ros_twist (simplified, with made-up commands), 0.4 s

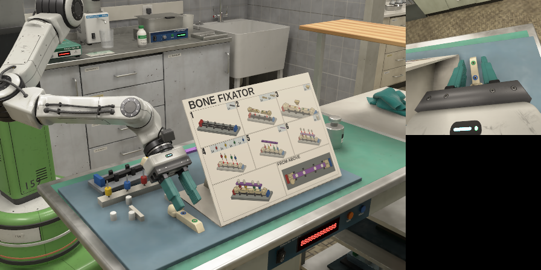R 948 -103 72, 75 -10 -66, -14 -99 0, 36. Base. Camera 1583 -734 599, -63 68 -38, 73 68 0

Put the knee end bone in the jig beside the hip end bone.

twist: {linear: {x: -0.001, y: 0.008, z: -0.088}, angular: {x: 0.00, y: 0.00, z: 0.00}}
gripper: {position: 0.036}
cmd_vel: {linear: {x: 0.000, y: 0.000}, angular: {z: 0.000}}
